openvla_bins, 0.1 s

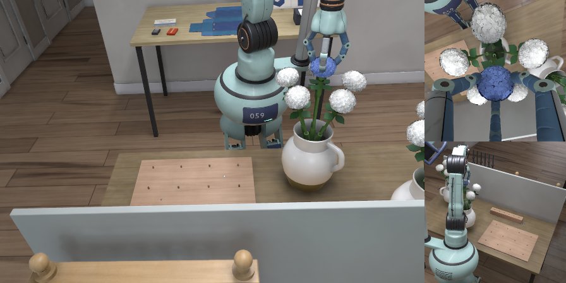R 315 -224 999, 6 80 60, 65 42 -63, 56, tips 0 -35 145, 31 19 146, -31 19 146. Base. Camera 930, -6 -78 -63

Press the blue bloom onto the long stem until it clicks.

128 130 130 128 128 128 74 128 128 128 128 128 128 128 128 128 128 128 128
